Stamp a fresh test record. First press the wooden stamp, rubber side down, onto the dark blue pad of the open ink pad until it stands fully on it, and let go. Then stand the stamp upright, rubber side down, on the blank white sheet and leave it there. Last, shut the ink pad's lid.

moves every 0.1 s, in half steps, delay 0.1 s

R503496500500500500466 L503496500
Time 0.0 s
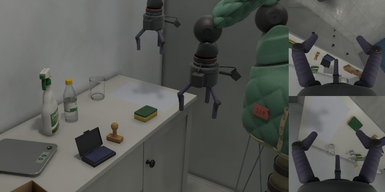C525 R510616611500600500553500415102e577498619 L542625495500600500553500415102e611510485

R501498493500502500500
R494502482500506500500
R484510459502516501500
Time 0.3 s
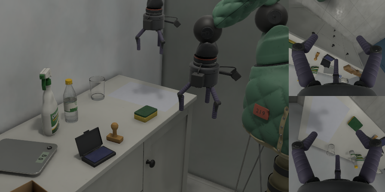C525 R510616610500600500553500415102e577498619 L542624495500600500553500415102e611510485

R472520432500526503500
R460530405500536503500
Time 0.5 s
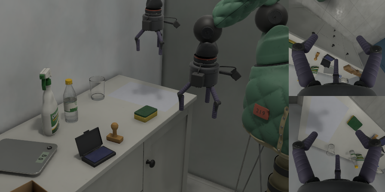C525 R509617607500600500549500413090e574499617 L542624495500600500553500415102e611510485

R451534388501542506500
R447538377502546504500
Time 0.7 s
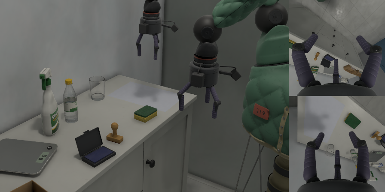C525 R505619600499600500540501409068e569502615 L542624495500600500553500415102e611510485

R445540373501548506500
R445540370499550504500
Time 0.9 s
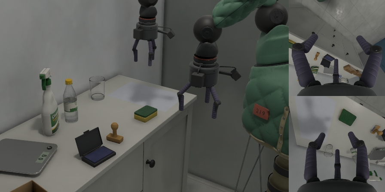C525 R501623590499600501529502404068e563505610 L542624495500600500553500415102e611510486

R445542370499552504500
R443540368499552504500
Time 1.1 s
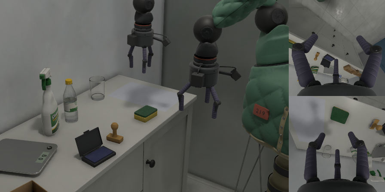C525 R497626580498600502516502401068e557509605 L542624495500600500553500415102e611510486

R443540368501550506500 L503498500
R443542368501550506500
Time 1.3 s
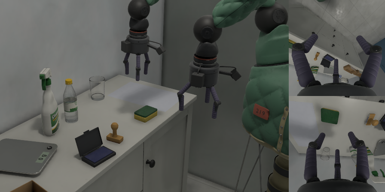C525 R492630570497600502501502400068e552513599 L542624495500600500553500415102e611510486

R443542368501550506500
R445542370501550506500
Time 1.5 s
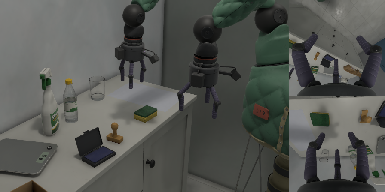C525 R487633560497600503488503401068e547518592 L542625495500600500553500415102e611510486

R445542373501550506500
R451550388499544504500
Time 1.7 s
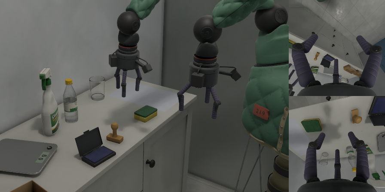C525 R483637550496600504475503403068e543524584 L542625495500600500553500415102e611510486

R460562409499536504500
R472566439500524503500
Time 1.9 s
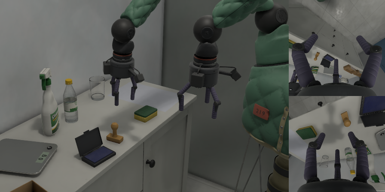C525 R479641541496600505463503407068e540530578 L542625495500600500553500415102e611510486

R483558466500514503500
R493540487
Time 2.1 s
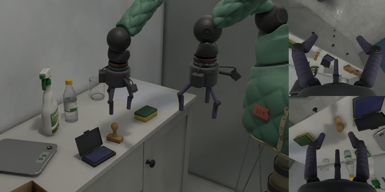C525 R477646536496600505457503410068e537536574 L542625495500600500553500415102e611510486

R498520496
hold
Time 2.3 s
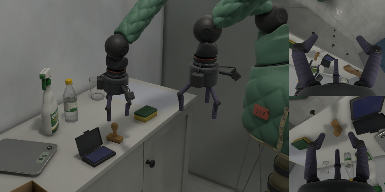C525 R476650535495600505455503411068e537538574 L542625495500600500553500415102e611510486

hold
hold
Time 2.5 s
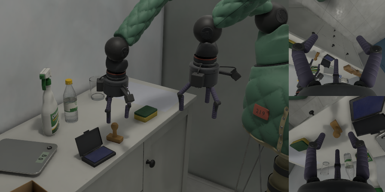C525 R476650535495600505455502411068e537538574 L542625495500600500553500415102e611510486

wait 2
R504494501
R506492499
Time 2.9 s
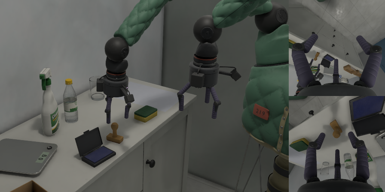C525 R476651535495600505455502411068e537538574 L542625495500600500553500415102e611510486

hold
hold
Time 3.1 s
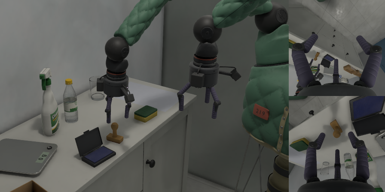C525 R476650535495600505455502411068e537538574 L542625495500600500553500415102e611510486

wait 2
R502504501
R502516501
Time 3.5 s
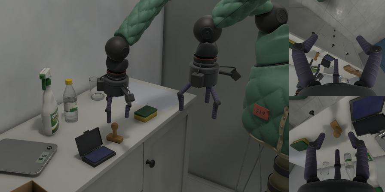C525 R476650535495600505455502411068e537538574 L542625495500600500553500415102e611510486

R500536503500502500500
R499554504500502500488
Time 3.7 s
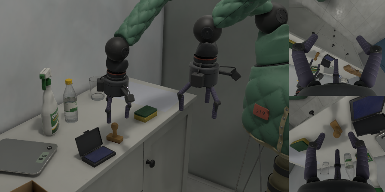C525 R476652535495600505455502411068e536539574 L542625495500600500553500415102e611510486

R499564504
R499564504
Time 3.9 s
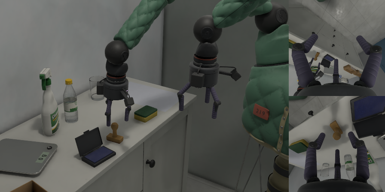C525 R476656535495600505455503411068e535543573 L542625495500600500553500415102e611510486

R500550503499502502500
R502536501
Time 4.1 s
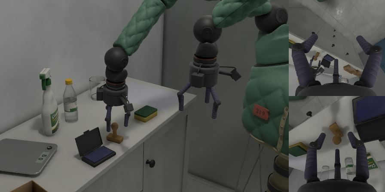C525 R475662535496600505455503411056e534546573 L542625495500600500553500415102e611510486

R502520501
hold
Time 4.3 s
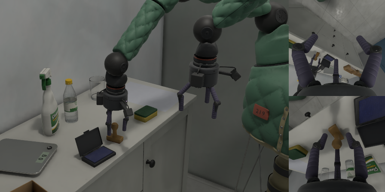C525 R475665536495600505454502411056e533548572 L542625495500600500553500415102e611510486

hold
R503496500500500500460
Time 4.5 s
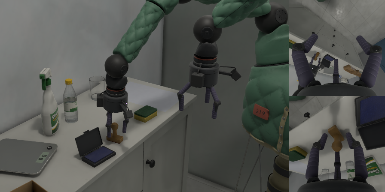C525 R475665536495600505454502411056e533548572 L542625495500600500553500415102e611510486

R503496500500500500460
R503496500500500500460
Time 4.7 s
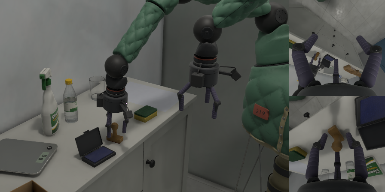C525 R475666536495600505454502411056e533548572 L542625495500600500553500415102e611510486

hold
R503496500500500500460
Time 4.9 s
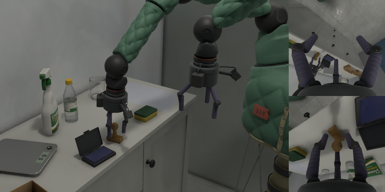C525 R475666536495600505454502411038e533548572 L542625495500600500553500415102e611510486

R503496500500500500462
hold
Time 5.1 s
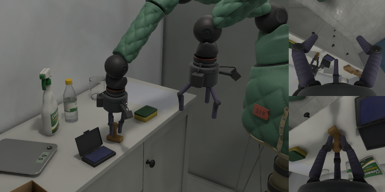C525 R475666536495600505454502411024e533548572 L542625495500600500553500415102e611510486

hold
hold
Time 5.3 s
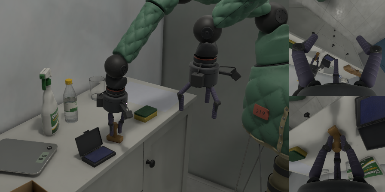C525 R475666536495600505454502411024e533548572 L542625495500600500553500415102e611510486

hold
R503484500
R503468500
R502444497500498500500
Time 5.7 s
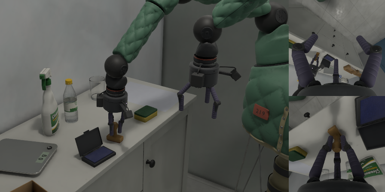C525 R475664536495600505454502411024e533547573 L542625495500600500553500415102e611510486

R504424495500494500500
R505426491500488500500
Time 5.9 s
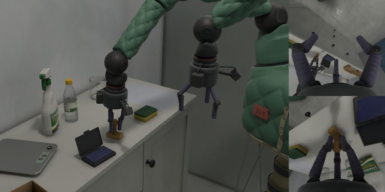C525 R475659535495600505455502411024e534544573 L542625495500600500553500415102e611510486

R505436484500482500500
R505460474500472500500
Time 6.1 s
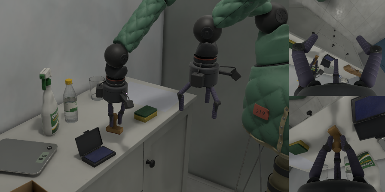C525 R475654535495600504458502409024e536540573 L542625495500600500553500415102e611510486

R506476464500462500500
R507490459500456500500
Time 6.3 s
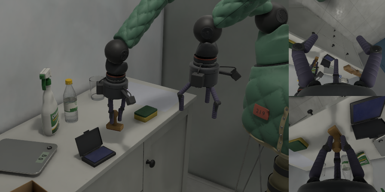C525 R475652532495600504467502406024e536539572 L542625495500600500553500415102e611510486

R509494456500452500500
R508494455500452500500
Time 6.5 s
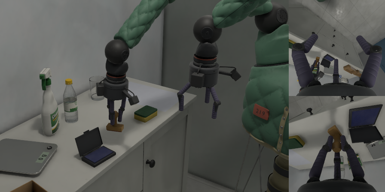C525 R476652529494600503479502402024e536540571 L542625495500600500553500415102e611510486

R508494455499452502500
R506494457499452502500
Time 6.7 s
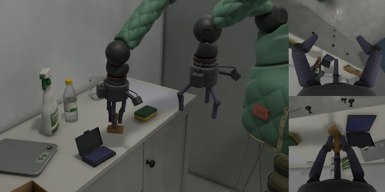C525 R476651525494600502492502400024e537540569 L542625495500600500553500415102e611510486

R506496457499450502500
R499496459500450500500
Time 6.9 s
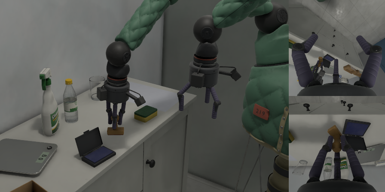C525 R477651522493600501505502400024e537540567 L542625495500600500553500415102e611510486

R493496461500450500500
R483496466500452500500
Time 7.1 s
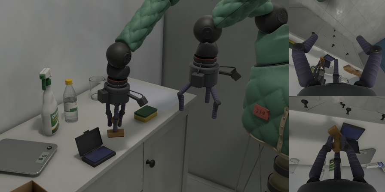C525 R476651519493600500519502402024e537542565 L542625495500600500553500415102e611510486

R478496470499452502500
R471494472499452502500
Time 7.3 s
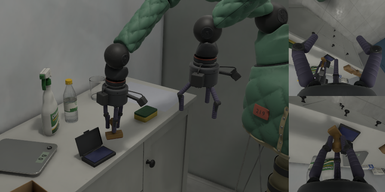C525 R474651516493600500531502405024e536544564 L542625495500600500553500415102e611510486

R468494472499450502500
R467494474500450500500
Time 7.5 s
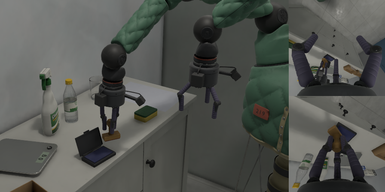C525 R472651514493600498543501410024e536546562 L542625495500600500553500415102e611510486

R467496474502450501500
R467496474500452503500
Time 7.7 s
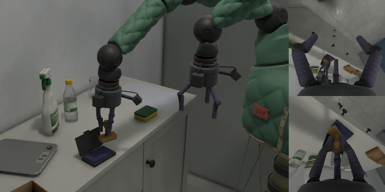C525 R469651512494600498555501417024e535549561 L542625495500600500553500415102e611510486

R471498475499456502500
R476504479499462502500
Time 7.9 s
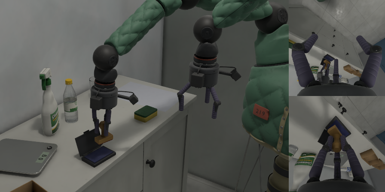C525 R466651510494600497566502424024e534552559 L542625495500600500553500415102e611510486

R482514484500470500500
R489524491500480500500
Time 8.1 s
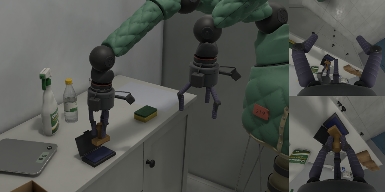C525 R464652508494600496572502431024e534555558 L542625495500600500553500415102e611510486

R497530495
R498522499
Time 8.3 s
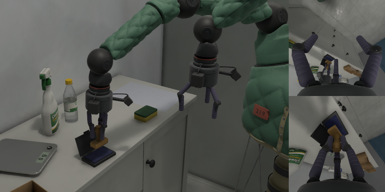C525 R464655508495600496575501434024e533558557 L542625495500600500553500415102e611510486

hold
hold
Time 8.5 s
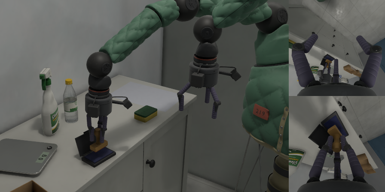C525 R463656508494600496575501434024e533560556 L542625495500600500553500415102e611510486

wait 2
R503506500500500503500
R503516500501500506500
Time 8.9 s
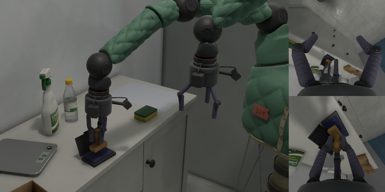C525 R463657508494600496575501434024e533560556 L542625495500600500553500415102e611510486

R503524500501500506500
R503526500501500506500
